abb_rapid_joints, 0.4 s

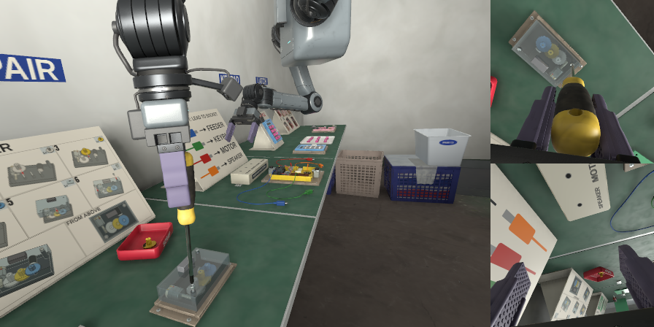R joints -24 4 -33 128 -18 -70 -7, 291 49 160, 35 51 -79, -82 58 0, 94. L joints -59 111 18 66 -53 26 98, 391 699 198, 0 0 -100, -15 99 0, 36. Torso joints 512. Base. Camera 309 1042 320, -3 -97 -25, -100 5 -7
T_ROB_R: MoveAbsJ [-24.2,4.0,-33.0,128.2,-17.8,-69.9,-7.2], vmax, fine, tool0;
T_ROB_R: g_MoveTo 94.0;
T_ROB_L: MoveAbsJ [-59.1,110.8,18.0,66.5,-53.3,25.6,97.8], vmax, fine, tool0;
T_ROB_L: g_MoveTo 35.7;
Set_torso [512.5];
Set_base [0.0,0.0,0.0];

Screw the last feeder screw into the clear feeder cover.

T_ROB_R: MoveAbsJ [-24.2,3.9,-32.9,128.4,-17.9,-70.1,-7.2], vmax, fine, tool0;
T_ROB_L: MoveAbsJ [-60.2,110.3,20.7,66.0,-55.1,24.7,142.2], vmax, fine, tool0;
T_ROB_L: g_MoveTo 0.0;
Set_torso [511.4];
Set_base [0.0,-0.1,0.0];
